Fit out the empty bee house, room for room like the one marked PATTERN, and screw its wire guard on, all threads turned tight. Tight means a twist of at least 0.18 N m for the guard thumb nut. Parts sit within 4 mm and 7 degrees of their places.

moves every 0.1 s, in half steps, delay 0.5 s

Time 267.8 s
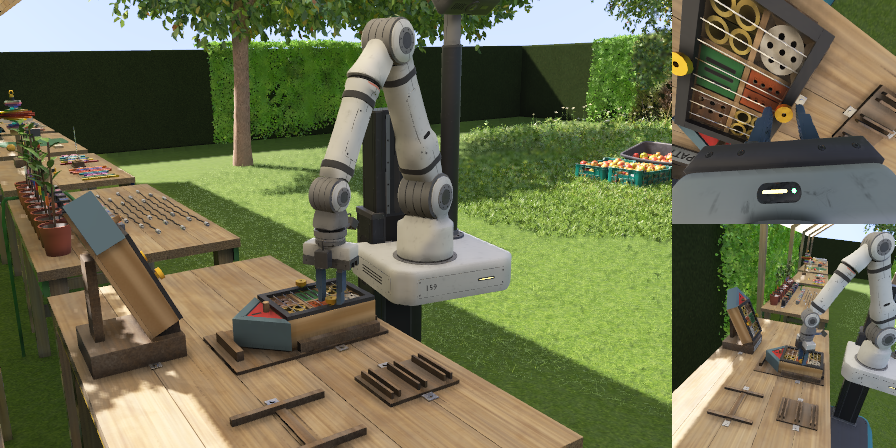C514 R495623562498600500590501456033e530488603

R500500500500386498500
R500500500500386500500
R500500500502386500500
R500500500502384500500
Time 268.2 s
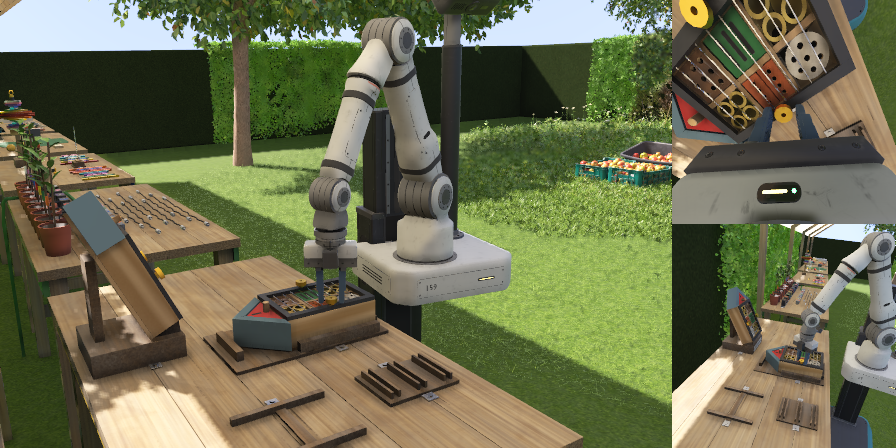C514 R495622562498600500598502519033e530488603

R500500500502384500500
R500500500500386500500
R500500500500386498500
R500500500502386500500
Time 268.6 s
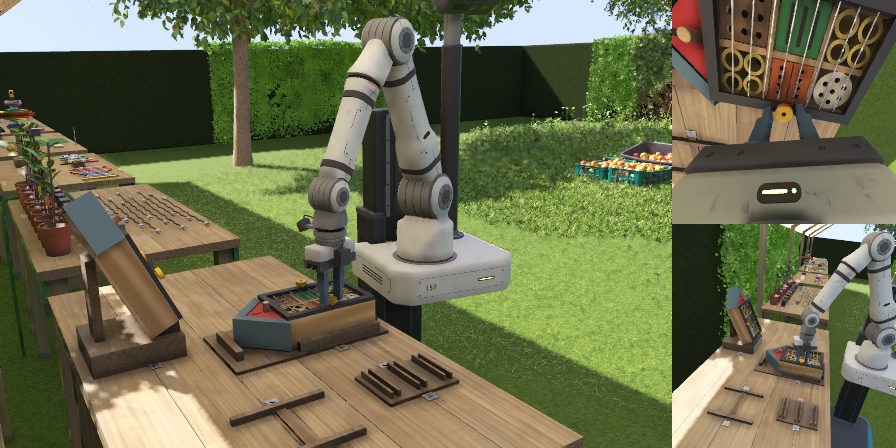C514 R495623562498600499551502586033e530488603

R500500500502386500500
R502498500502386500500
R500500500502386500500
R500500500500384500500
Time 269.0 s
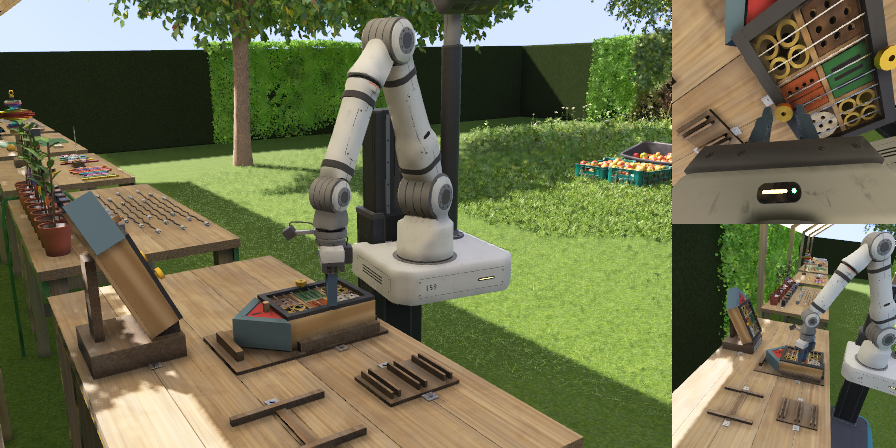C514 R495623562499600499470501595033e530488603

R500500500500384500500
R500498500502386500500
R500500500502386500500
R500500500502386500500
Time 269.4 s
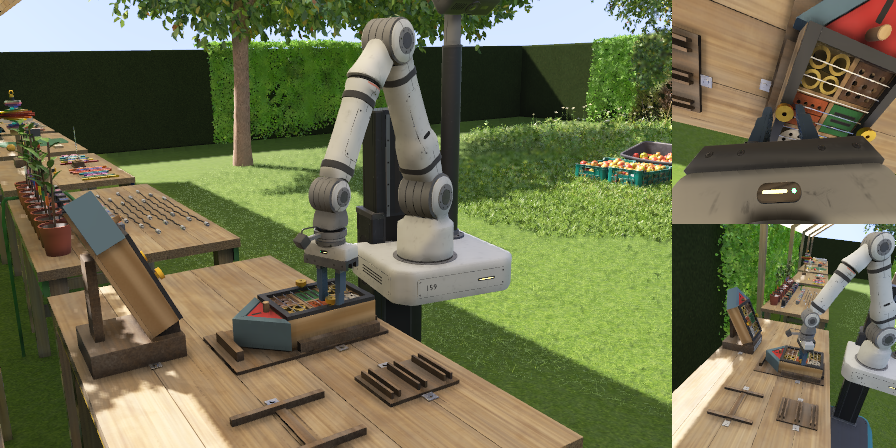C514 R495623562499600499409499541033e530488603

R500500500502386500500
R500500500500386500500
R500500500500386500500
R500500502502386500500
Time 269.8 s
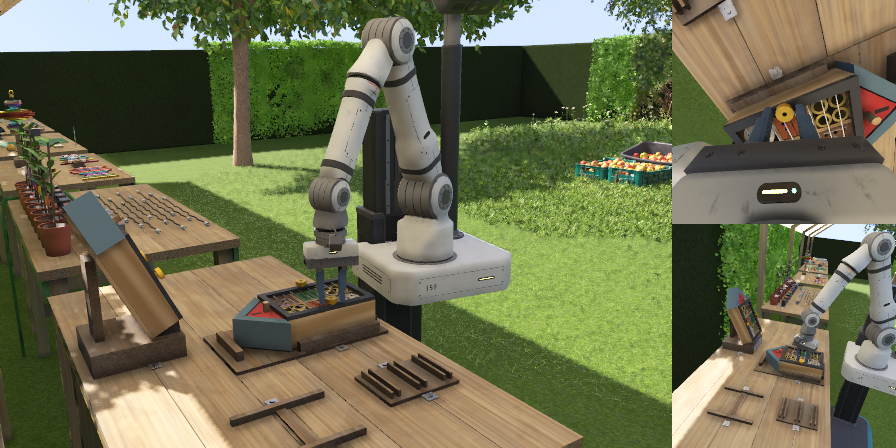C514 R495623562499600499414498449033e530488603

R500498500502392500467
R500500500500432500500
R500500500500474500500
hold
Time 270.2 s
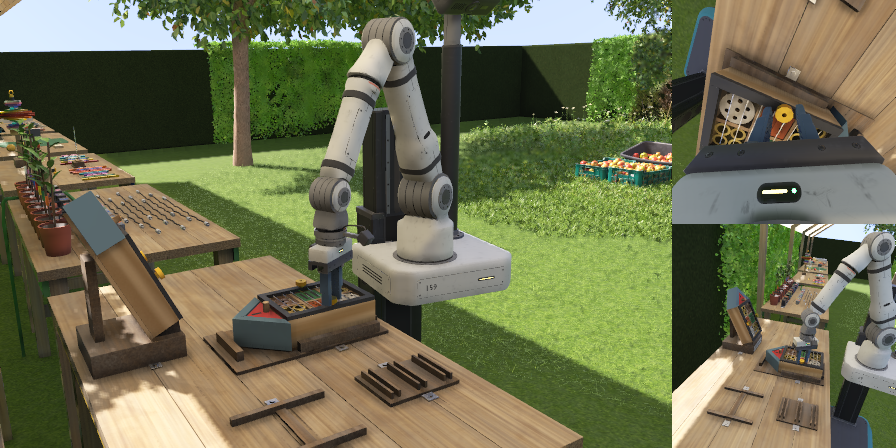C514 R495623562499600499481499402033e530488603

hold
hold
hold
hold
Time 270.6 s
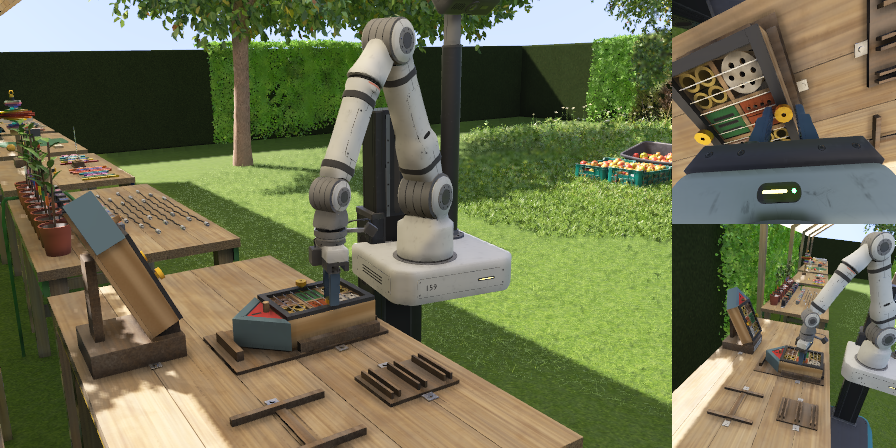C514 R495623562498600499532500405024e530488603

R500500500500548500500
R500500500498594500500
R500500500498614500500
R500500500498614500500
R500500500498614500500
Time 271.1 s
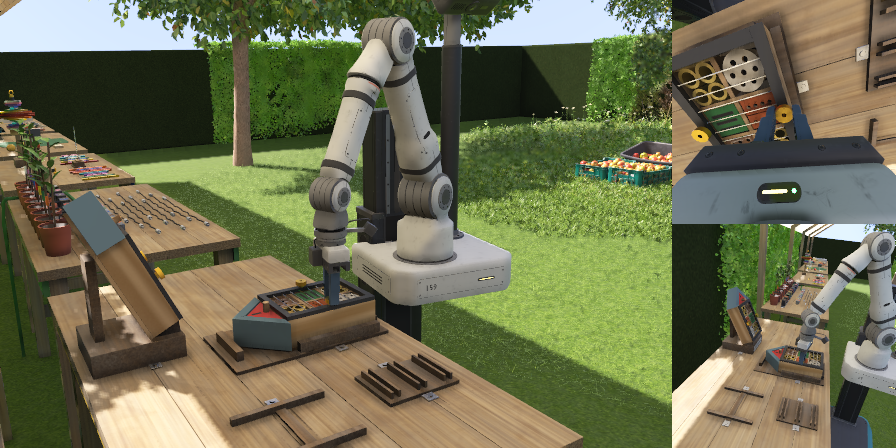C514 R495623562498600499532500405023e530488603

R500500502498616500500
R500500502498616500500
R500500502498614502500
R500500502498614502500
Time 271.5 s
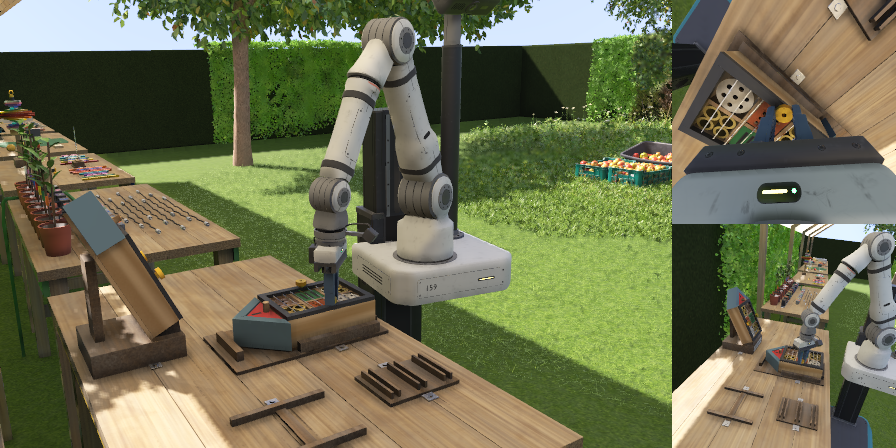C514 R495623562499600500458499409023e530488603

R500500502498616502500
R502500502500616500500
R502500502500614500500
R502500502498614500500
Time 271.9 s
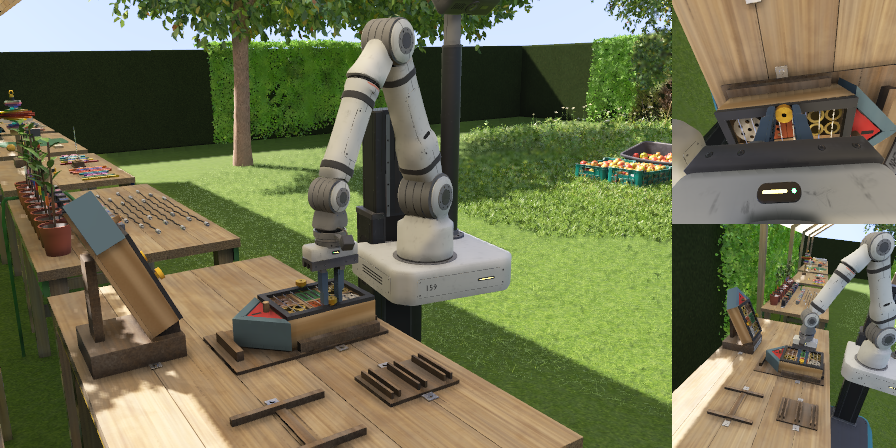C514 R495623562499600500404499471023e530488603

R502500502498616500500
R502500502498616500500
R504500502500614500500
R504500500498614500500
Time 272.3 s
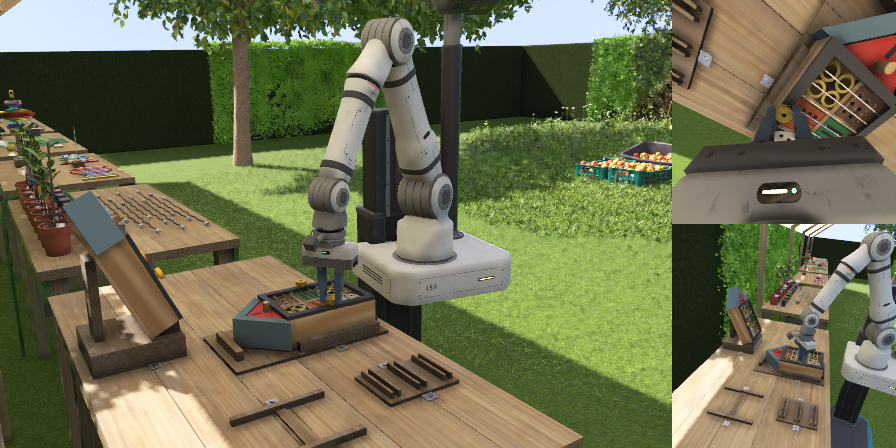C514 R495623562499600500421499561023e529488603

R504500500498614500500
R504500500498614500500
R504500500498616500500
R504500500498616500500
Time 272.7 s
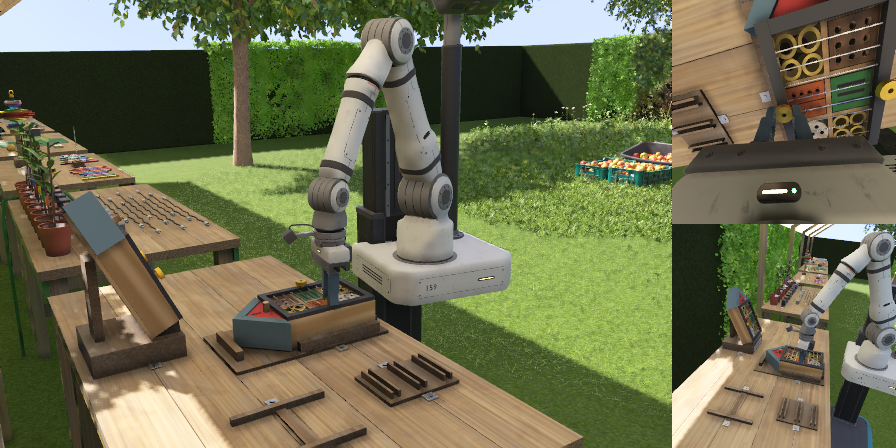C514 R495623562499600500483500599023e529488603

R502500498498616502500
R502500498498614502500
R502500498498614502500
R502500498498616502500
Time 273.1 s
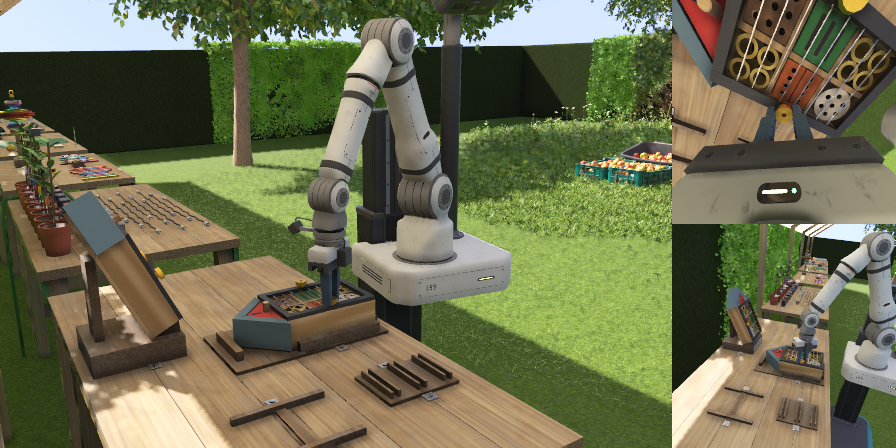C514 R495623562499600500571501571023e529488603

R502498498498608502500
R500498498498568502500
hold
hold
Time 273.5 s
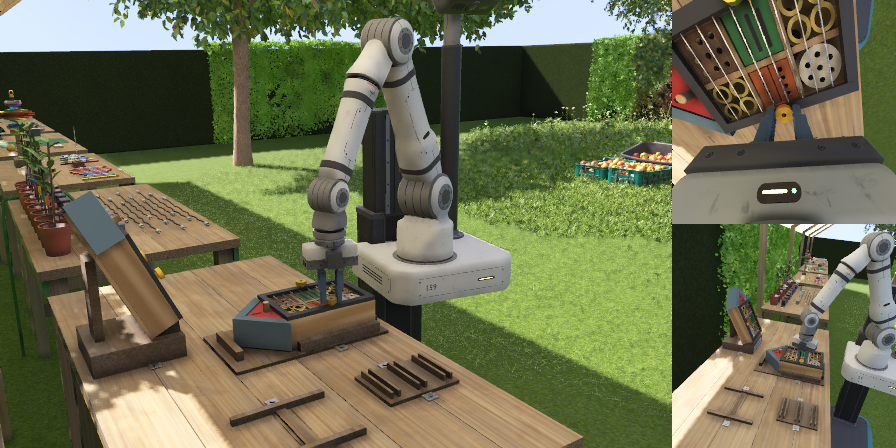C514 R495623562499600500600501505023e529488603

hold
R500498498498500502510
hold
hold
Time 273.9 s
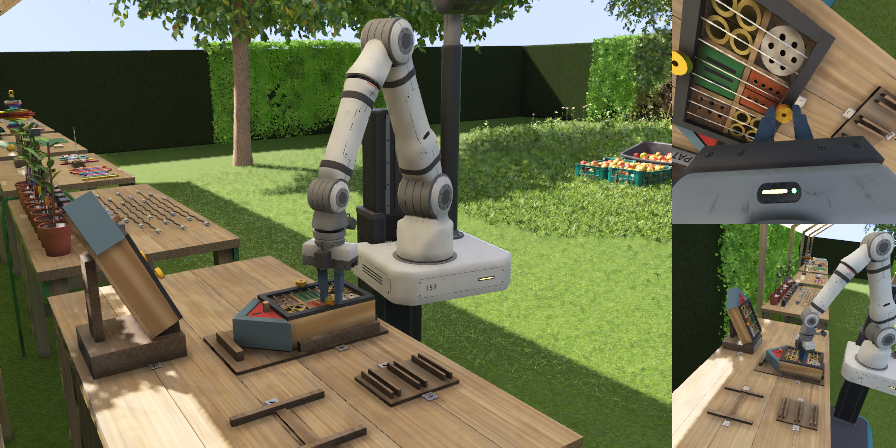C514 R495623562500600500589500455023e529488603

hold
R500500500500474500500
R500500500502430500500
R500500500502398500500
R500500502500388500500
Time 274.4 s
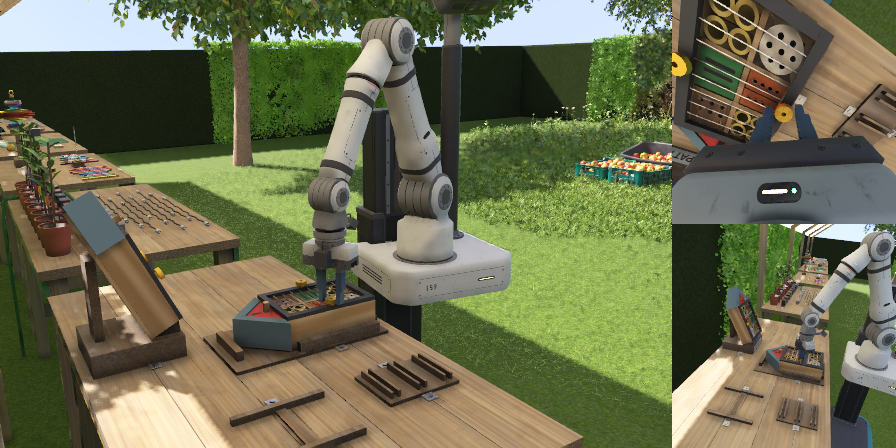C514 R495623562499600499589501455033e530488603

R500500502500386500500
R500500500502386500500
R500500498502384500500
R500500500502384500500
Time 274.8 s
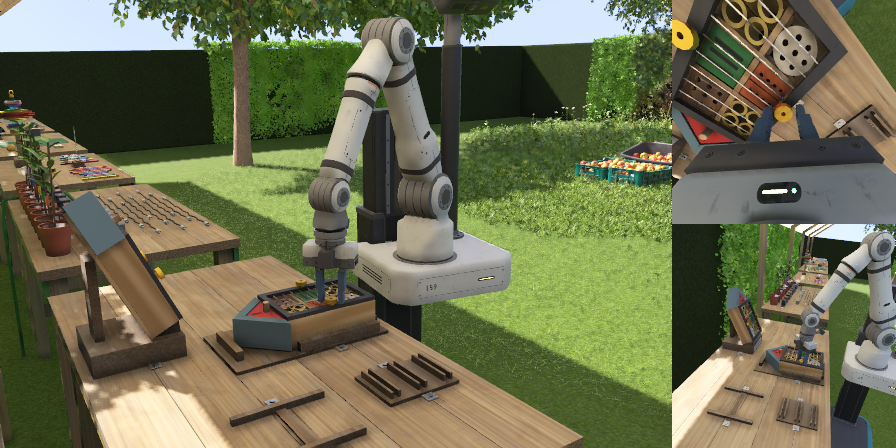C514 R495623562499600499600501507033e530488603

R500500502500386500500
R500500500500386498500
R500500500502386498500
R500500500502386500500
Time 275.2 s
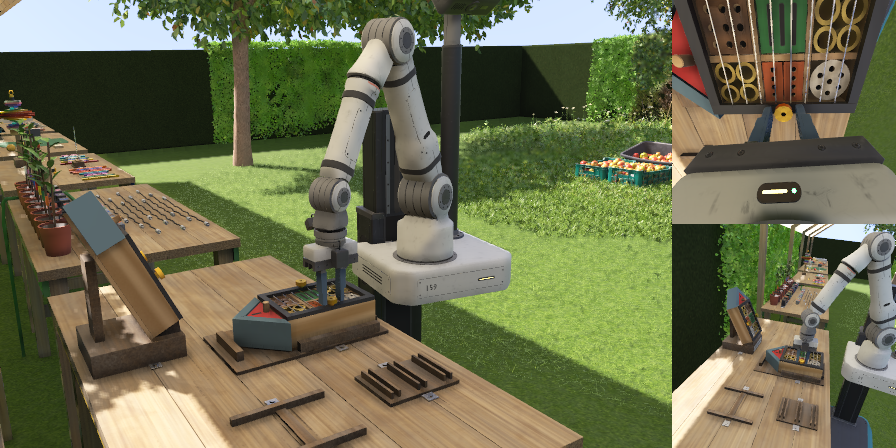C514 R495623562498600499569501573033e530488603

R500500500502386500500
R500500500500386500500
R500500500500384500500
R500498500502384500500
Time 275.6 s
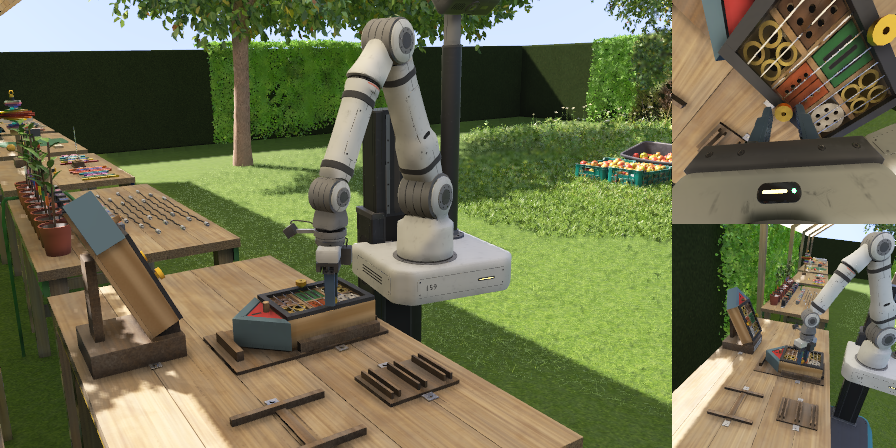C514 R495623562499600499491501600033e529488603

R500498500502386500500
R500500500502386500500
R500500500500386500500
R500500500500386500500
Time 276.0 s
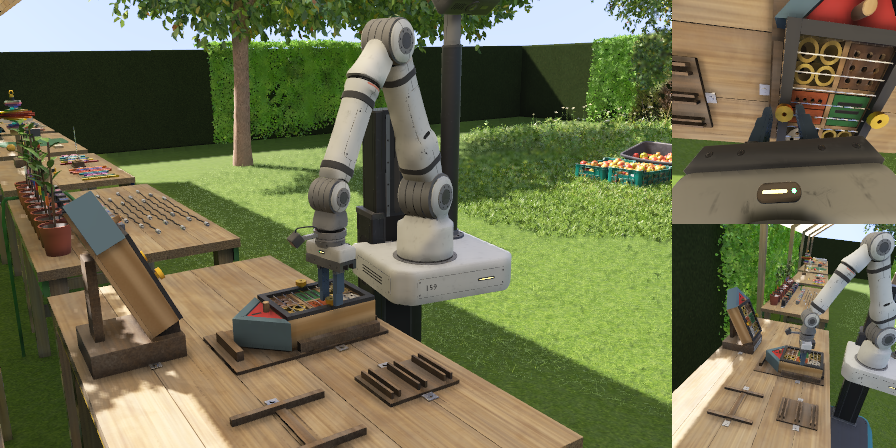C514 R495623562499600499420500559033e530488603

R500500500502386500500
R500500500502386500500
R500500500502384500500
R500500500500384500500
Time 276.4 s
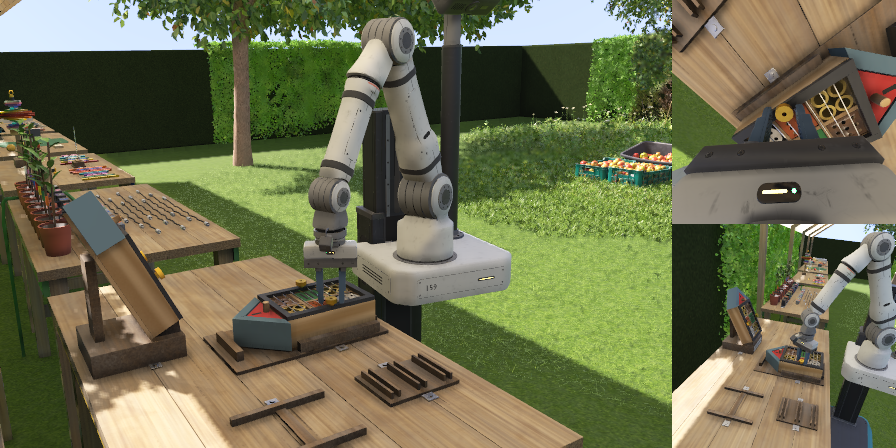C514 R495623562499600499402499479033e530488603

R500500500500386500500
R500500500502386500500
R500498500502410500467
R500498500500456500500
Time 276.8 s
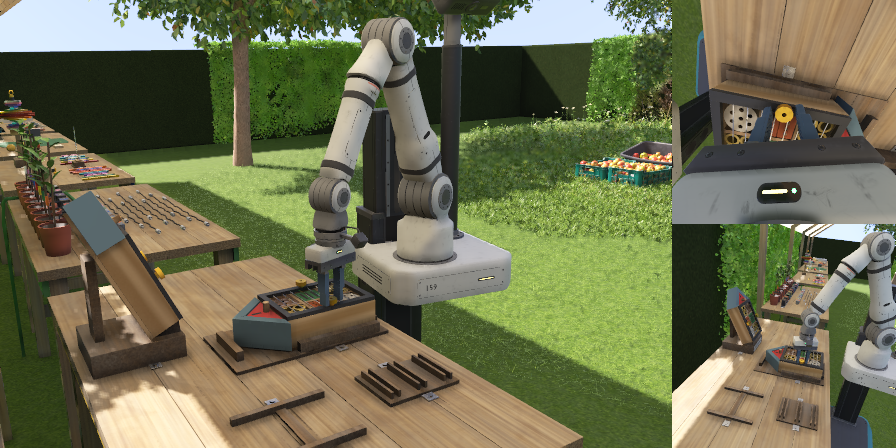C514 R495623562499600500451499413033e530488603

hold
hold
hold
hold
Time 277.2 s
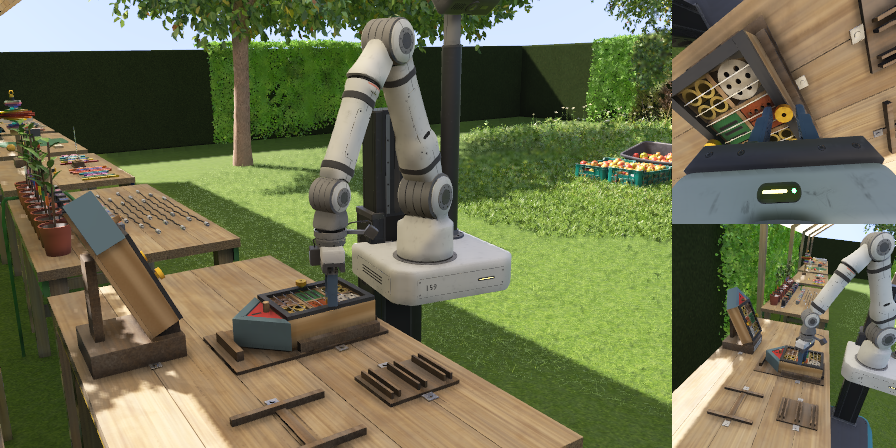C514 R495623562498600500530500405032e530488603

hold
hold
R500500500500546500500
R500500500500594500500
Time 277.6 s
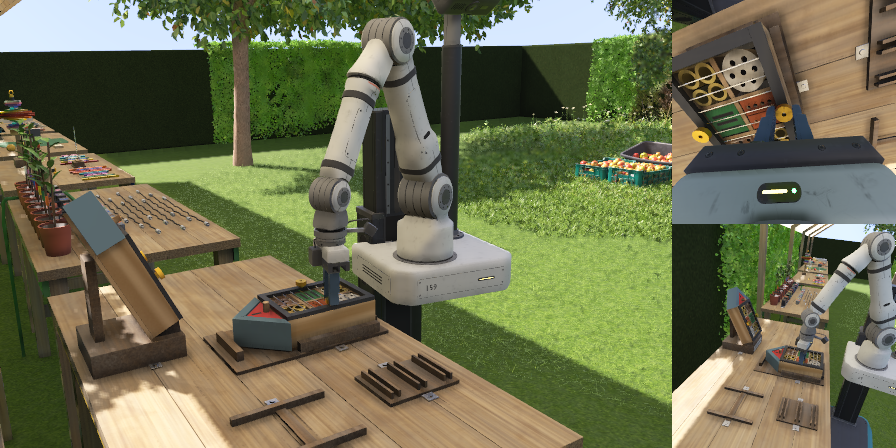C514 R495623562498600499531500405023e530488603

R500500500498612500500
R500500500498614500500
R500500500498614500500
R500500500498614500500
R500500500498616502500
R500500502498616502500
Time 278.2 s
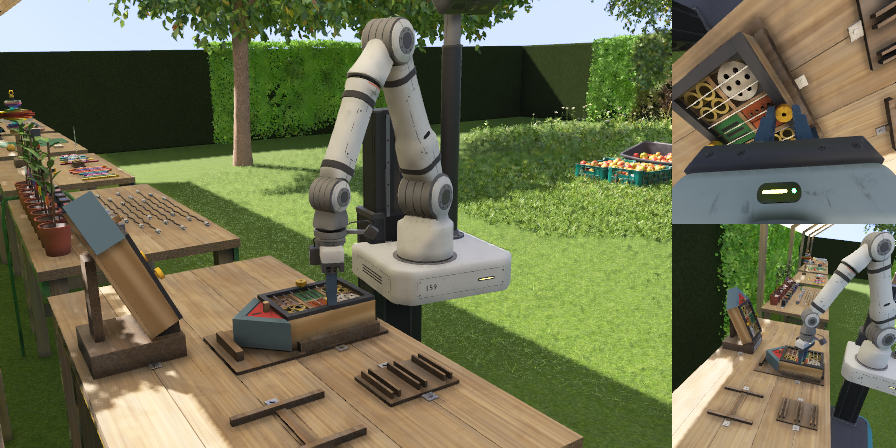C514 R495623562499600500488500401023e530488603

R500500502498614502500
R500500502498614502500
R502500502498614500500
R502500502500614500500
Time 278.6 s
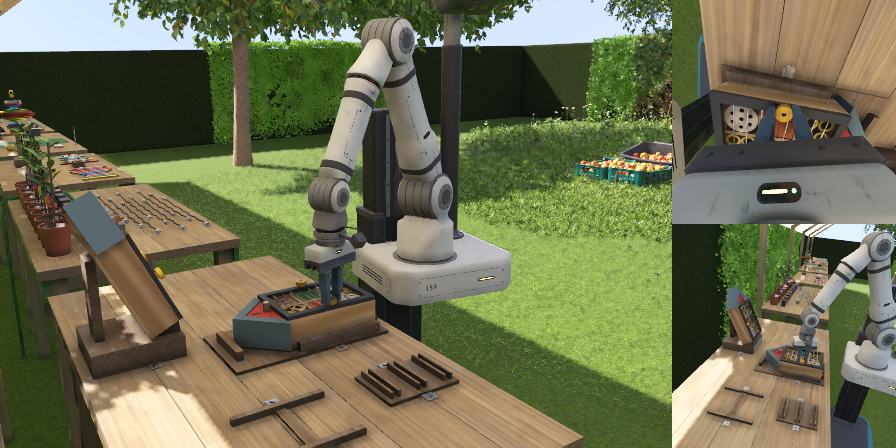C514 R495623562499600500412499452023e529488603

R502500502500614500500
R502500502500614500500
R502500500498614500500
R502500500498614500500
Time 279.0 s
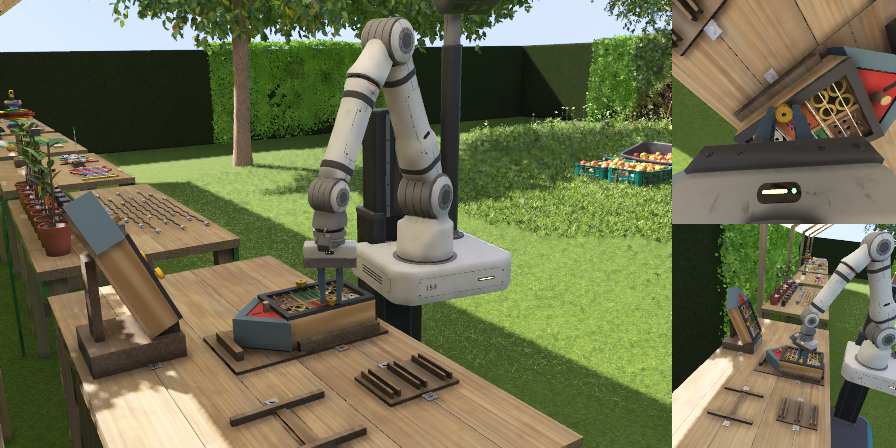C514 R495623562499600499403499524023e530488603

R502500500498614500500
R502500500498616500500
R502500500498616502500
R502500500498614502500
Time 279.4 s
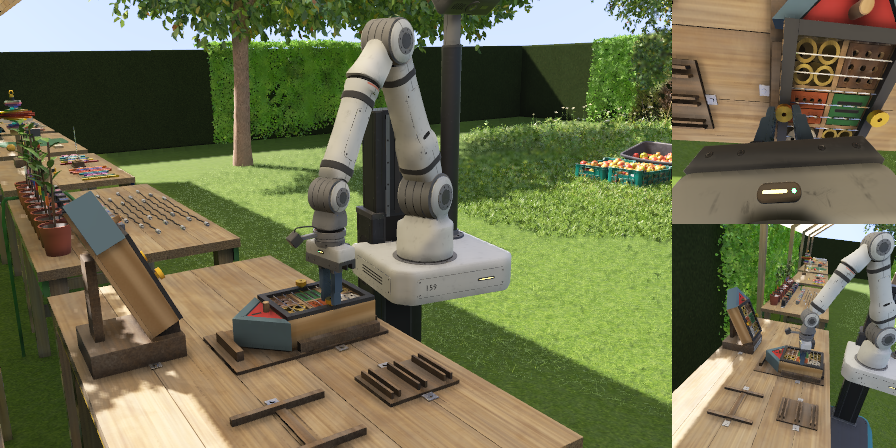C514 R495623562499600500453500588023e529488603

R502500500498614500500
R502500500498614500500
R502500500498614502500
R502500500498614502500
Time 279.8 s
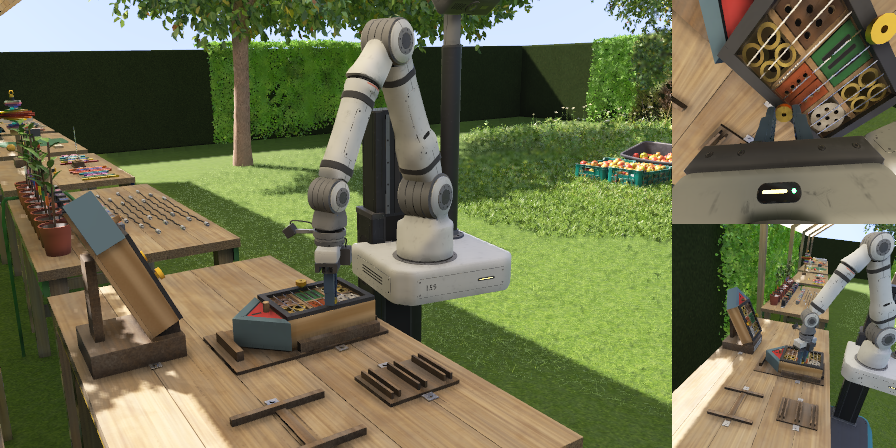C514 R495623562499600500536500593023e529488603

R502500500498614502500
R502500500498608502500
R500500500498568502500
R500500500500526500500
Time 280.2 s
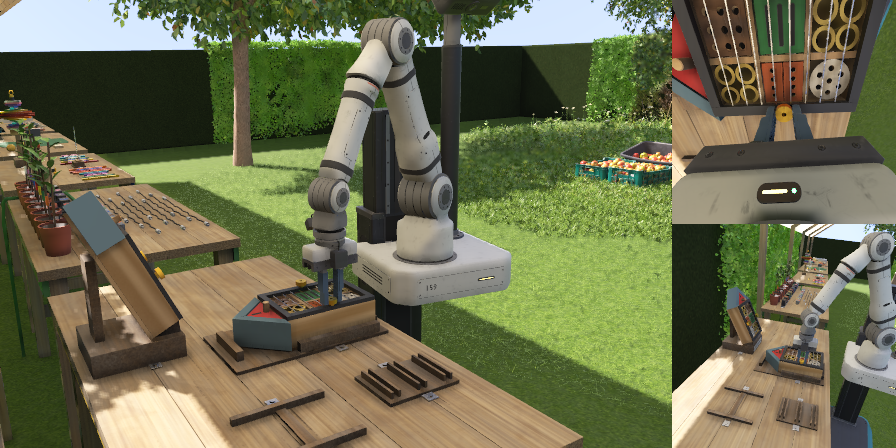C514 R495623562499600500597501526023e529488603

R500500500500504500500
hold
R500500500500498500510
hold
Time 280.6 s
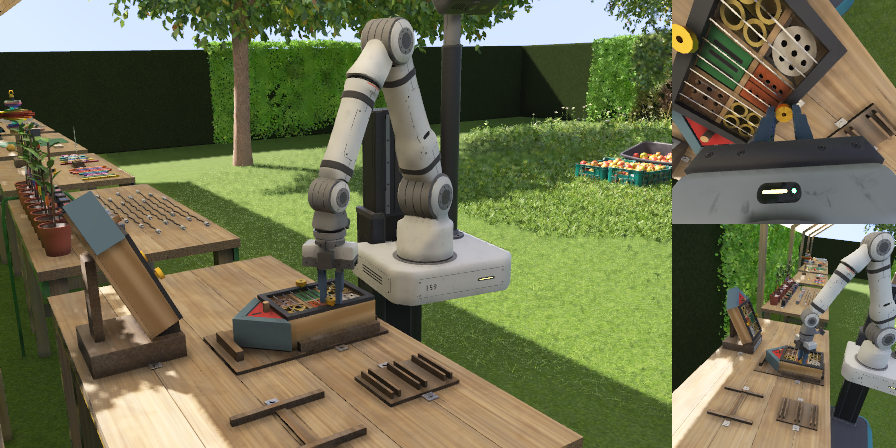C514 R495623562499600500591501459023e529488603

R500500500500500500500
hold
R500500500500492500500
R500500500500452500500
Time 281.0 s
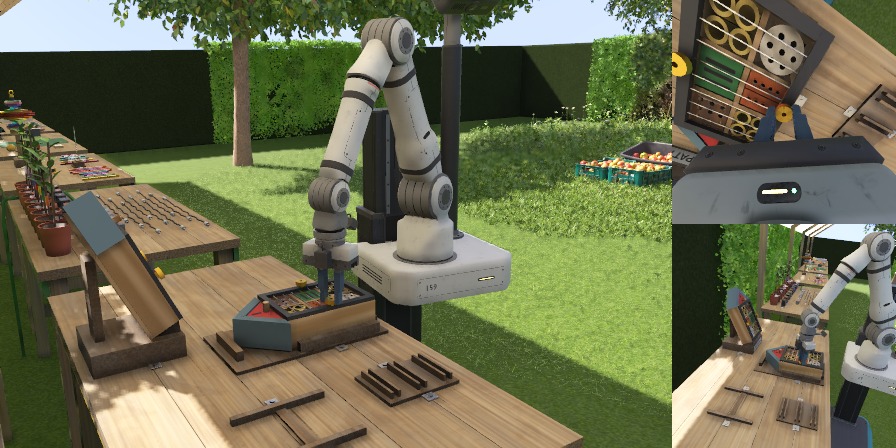C514 R495623562499600500589501455023e529488603

R500500500500410500500
R500500500500390500500
R500500500502384500500
R500500500502384500500
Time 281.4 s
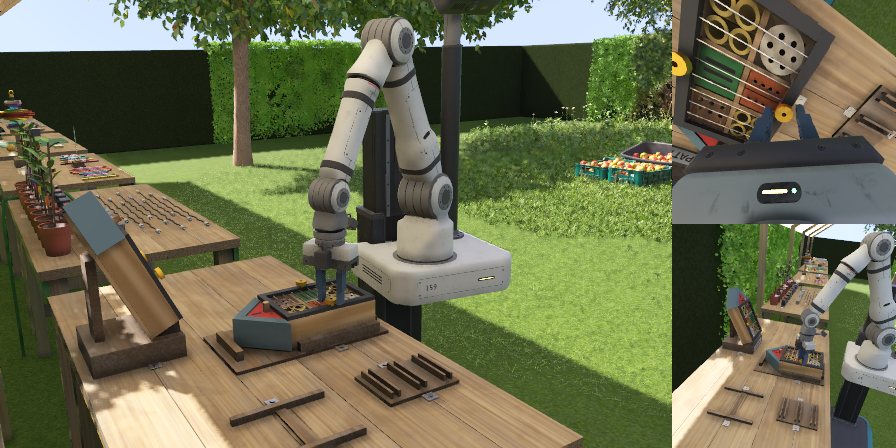C514 R495623562499600500590501456033e529488603

R500500498500384500500
R500498500500384500500
R500498500502384500500
R500500500502384500500
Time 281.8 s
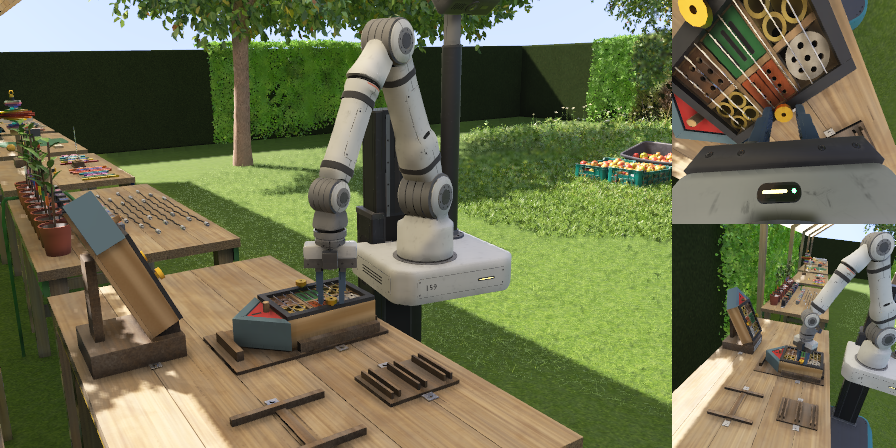C514 R495623562499600499596502530033e529488603

R500500500502384500500
R500500502502384498500
R500500500502384498500
R500500500500384500500
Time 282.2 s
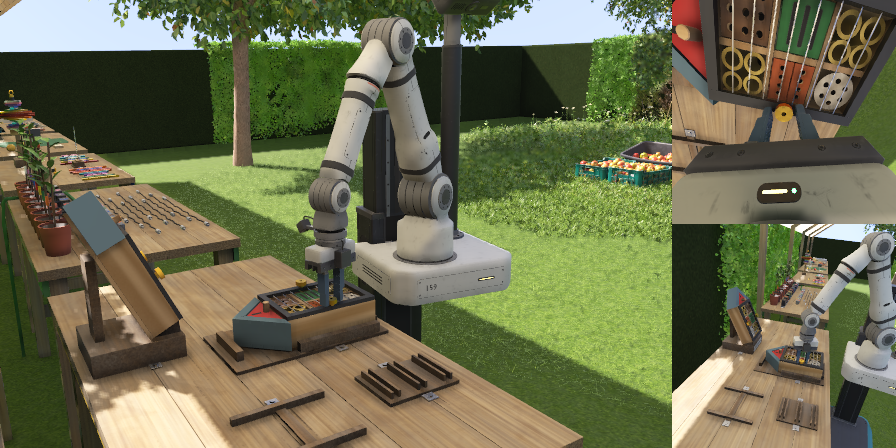C514 R495623562498600499540501592033e530488603

R500500500500384500500
R500500500502384500500
R500500500502384500500
R500500500502384500500
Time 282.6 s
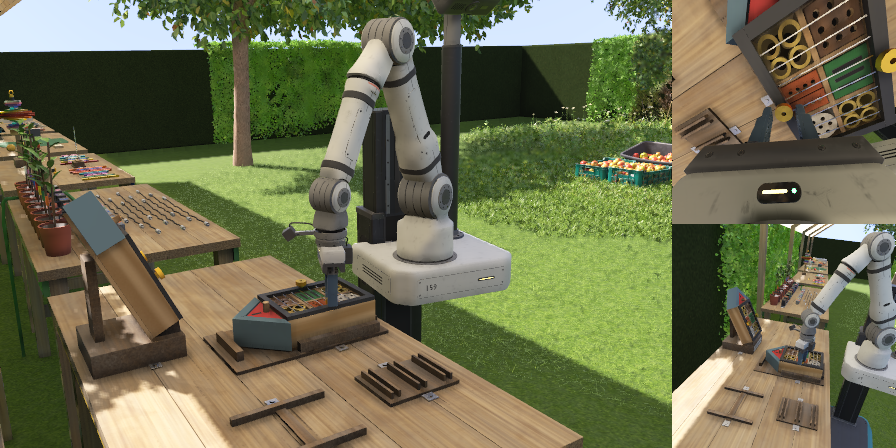C514 R495623562499600500467500594033e529488603

R500498500500384500500
R500500500500384500500
R500500500502384500500
R500500500502384500500
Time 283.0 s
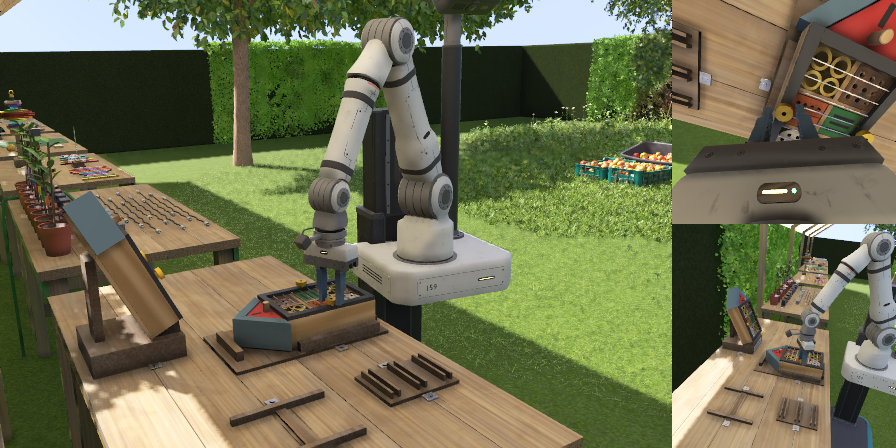C514 R495623562499600500404499527033e529488603

R500500500502392500467
R500500500500432500500
R500500500500474500500
hold
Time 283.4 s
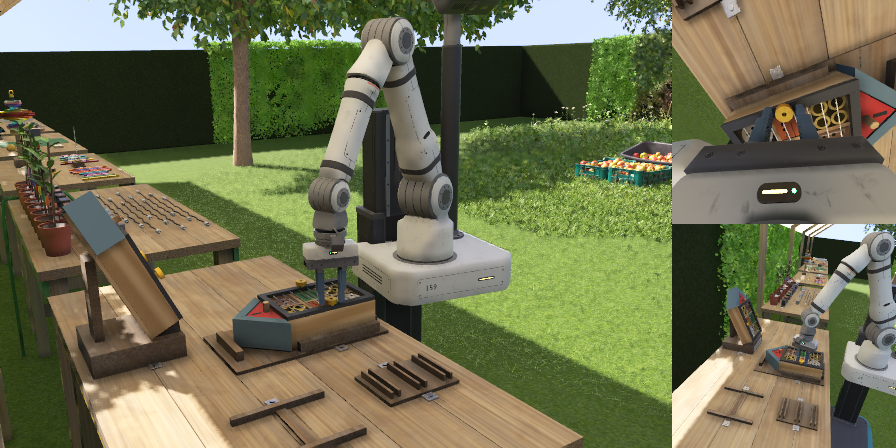C514 R495623562499600499411498454033e529488603

hold
hold
hold
hold
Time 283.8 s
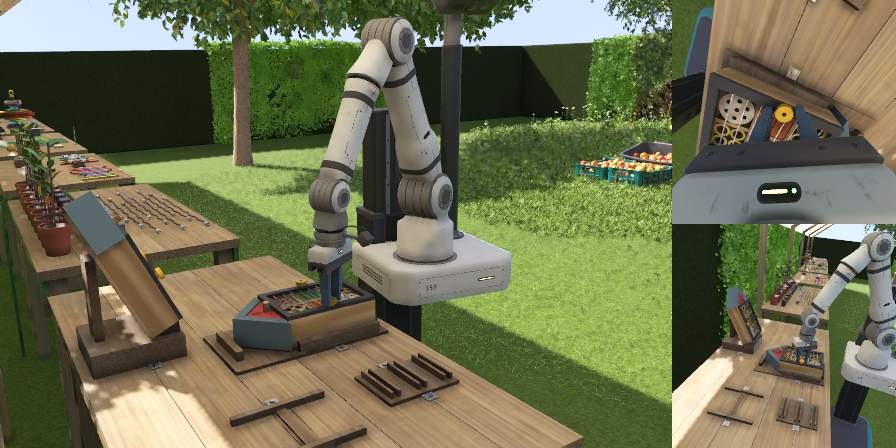C514 R495623562499600499455499411025e529488603

R500500500500544500500
R500500500500586500500
R500500500498604500500
R500500500498606500500
R500500502498606500500
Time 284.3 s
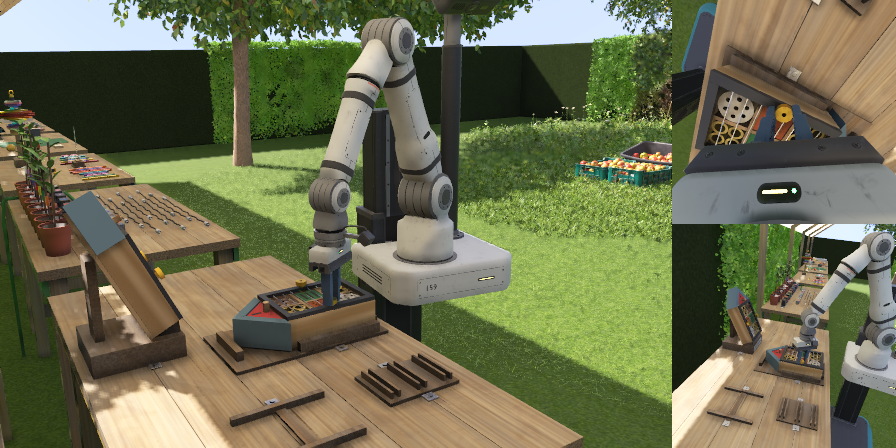C514 R495623562499600499455499411023e529488603

R500500502498606500500
R502500502498606502500
R502500502500606502500
R502500502500606500500
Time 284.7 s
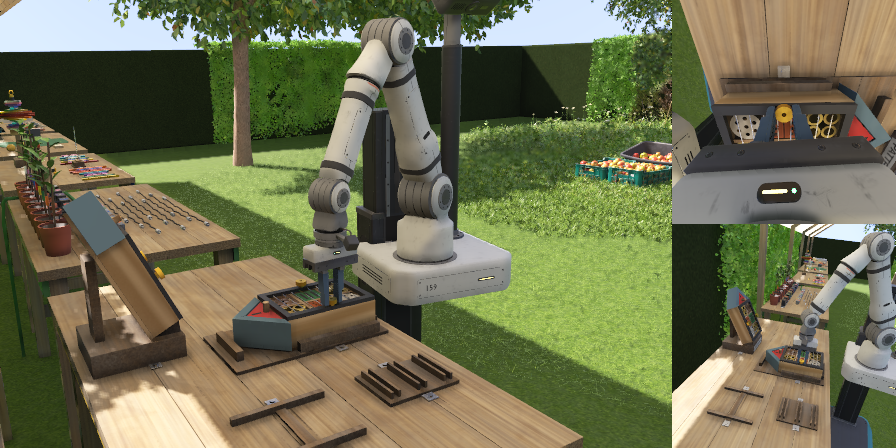C514 R495623562499600500408499460023e529488603

R502500502500606500500
R502500502498606500500
R502500500498606500500
R502500500498606500500
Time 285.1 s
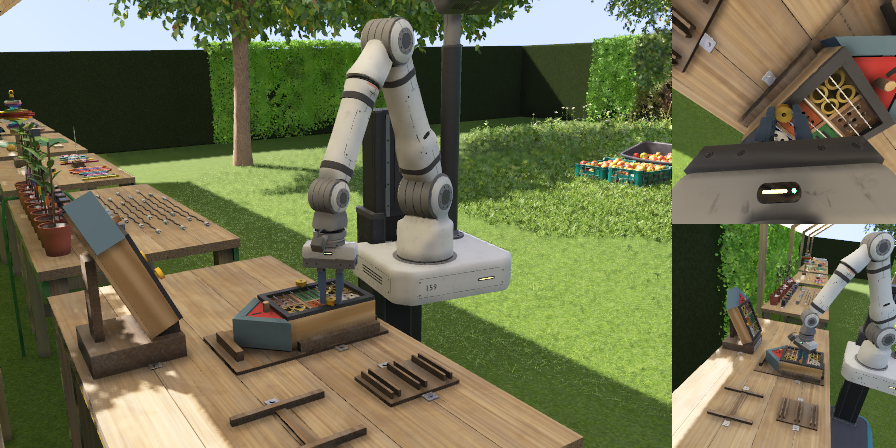C514 R495623562499600499407499536023e529488603

R502500500498602500500
R502500500498578500500
R502500500498552500500
R502498500498540500500
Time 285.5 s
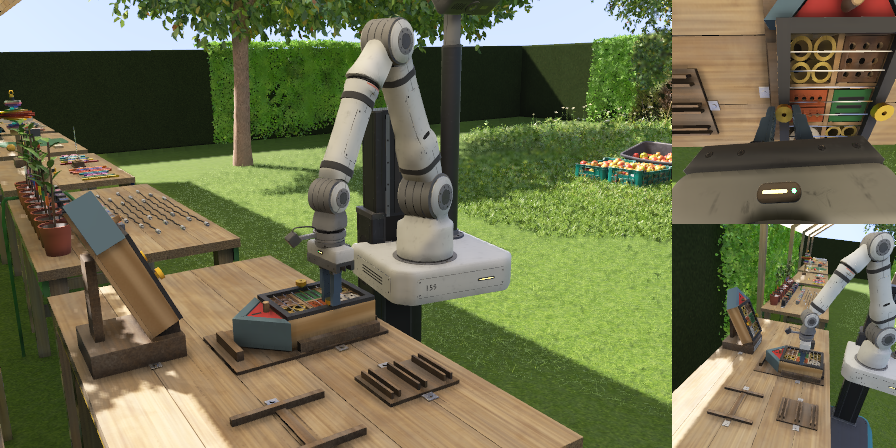C514 R495623562499600500469500595023e529488603

R502498500498538500500
R502498500498538500500
R502498500498538500500
R502498500500538500500
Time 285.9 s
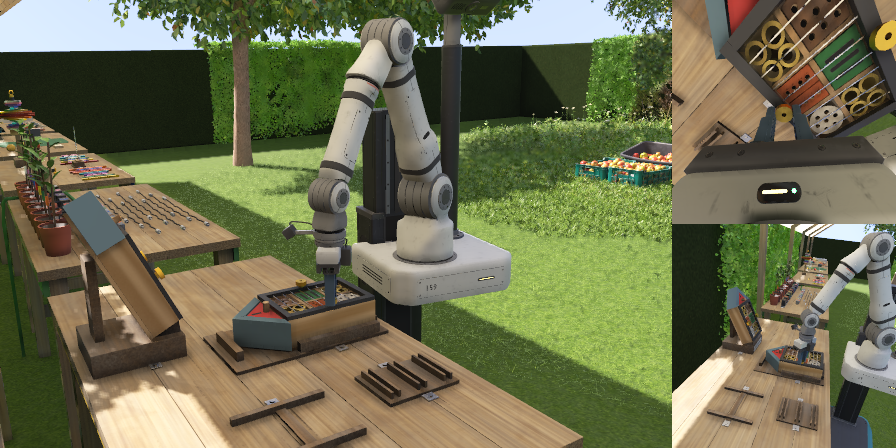C514 R495623562499600500517500599023e529488603

R502498500500536500500
R502498500500524500500
hold
hold
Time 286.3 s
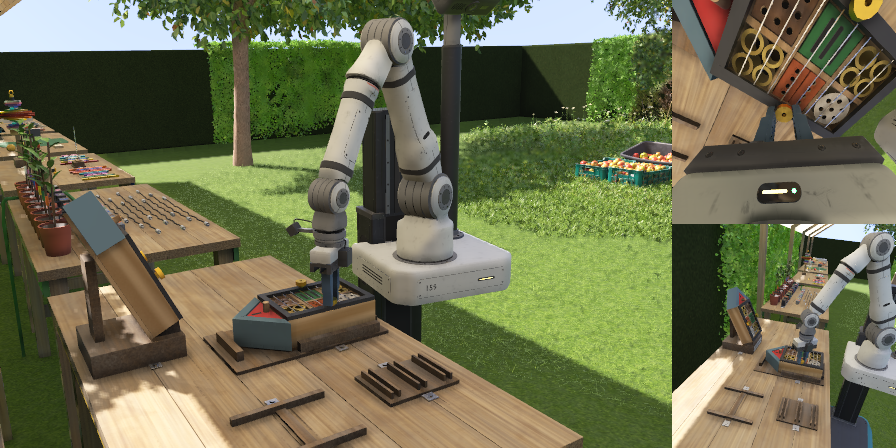C514 R495623562499600500542501591023e529488603

R502498500500504500515
hold
hold
R500500500
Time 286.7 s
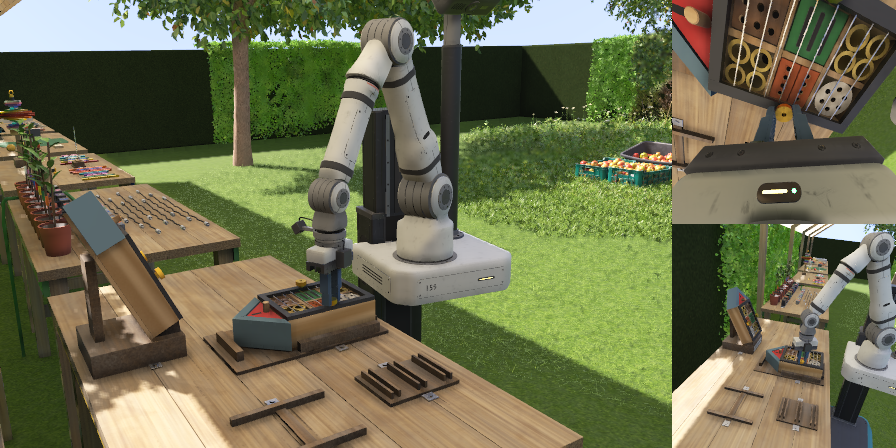C514 R495623562499600500556501583023e529488603

hold
hold
hold
R502480502500500500532
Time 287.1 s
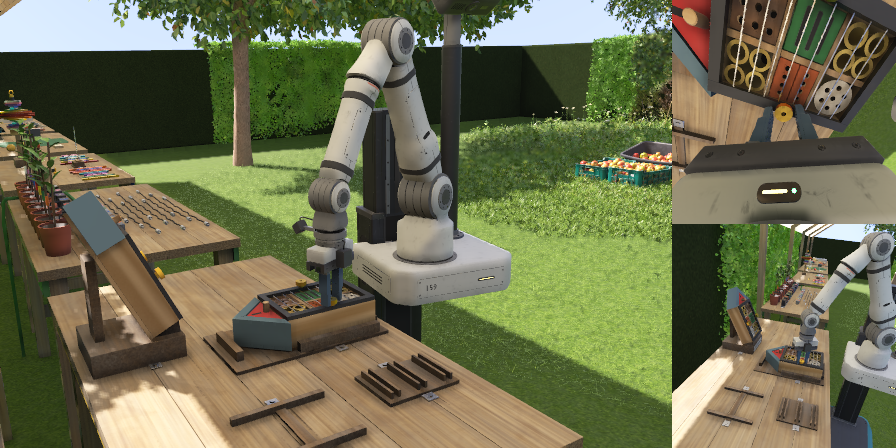C514 R495623562499600500557501582038e529488603

R504458504
R511438513
R516426520
R520418522
R520420524
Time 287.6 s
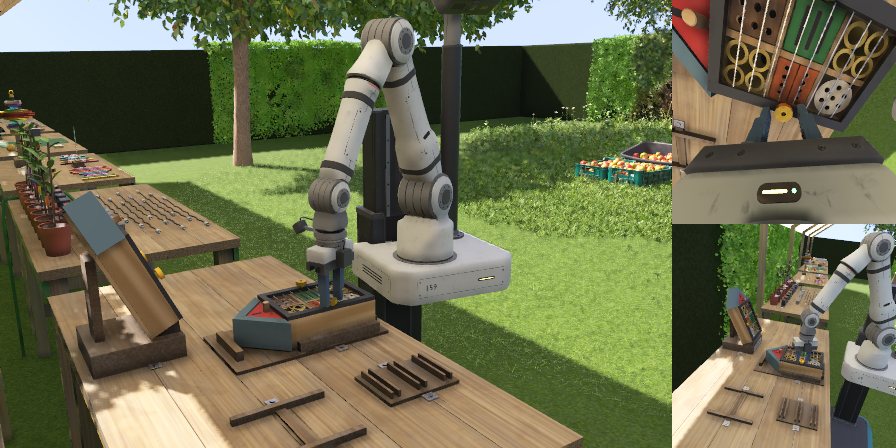C514 R495623562499600500558501582038e530488604

R516430522
R514442517500500500500
R511458511
R507472509
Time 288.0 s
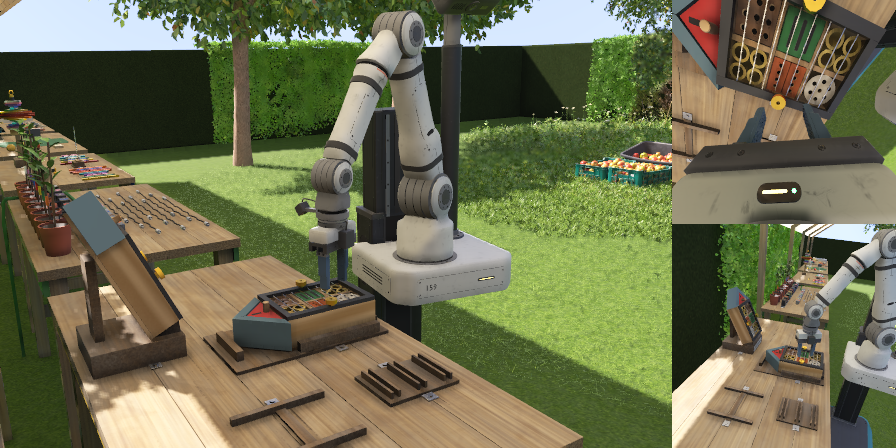C514 R498609565499600500558501582062e541482617

R504486504
hold
R500498500
hold
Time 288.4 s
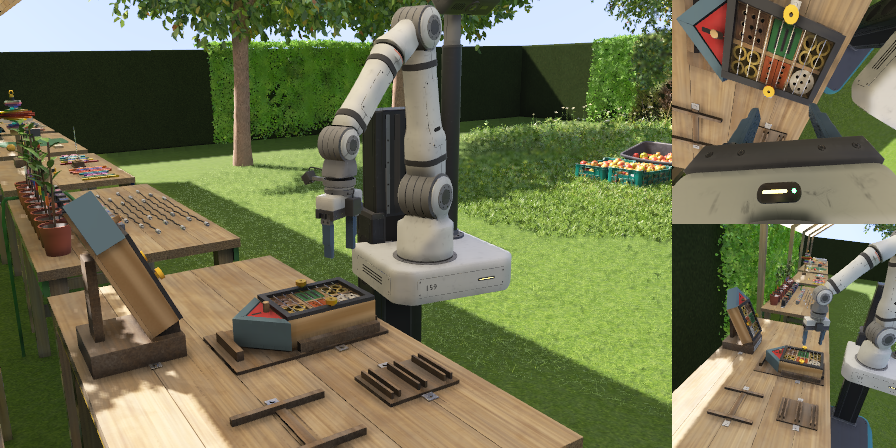C514 R501595569498600499558502582070e550480628

hold
hold
hold
hold
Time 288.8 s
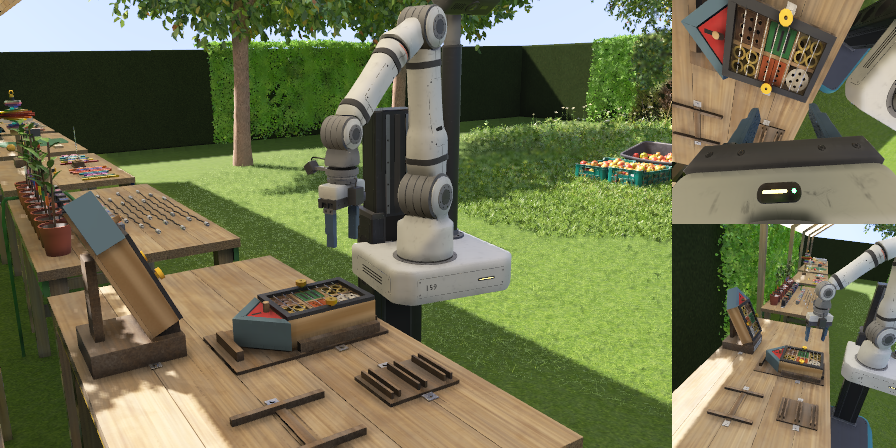C514 R502592570499600499557501582070e551480629

hold
hold
hold
hold
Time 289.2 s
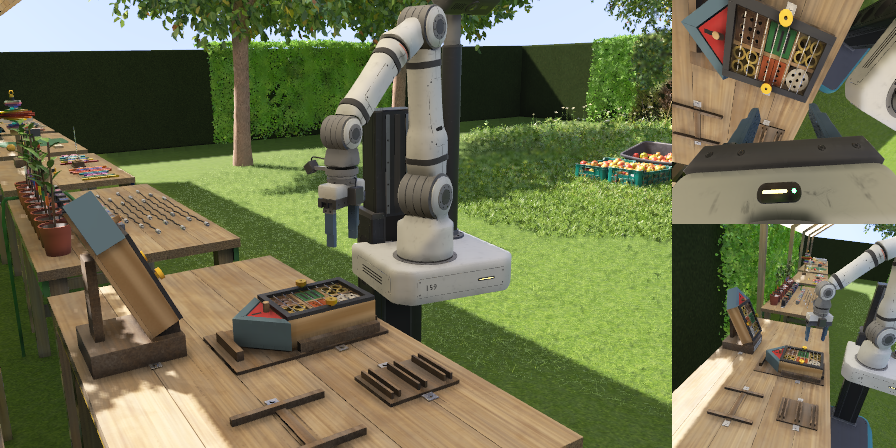C514 R502592570499600499558501582070e551480629

hold
hold
